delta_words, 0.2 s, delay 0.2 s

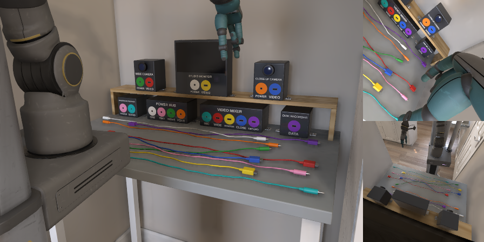R 101 45 646, 6 100 -6, 50 2 87, 39, tips 13 3 105, 13 74 106, 5 36 62. Base. Camera 363, -1 28 96, 100 3 0

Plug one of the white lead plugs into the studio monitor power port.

R right 27 down 48 away 69 tipnear 5 cw 13 tipright 7 close 22t500515500i500485500m500500500
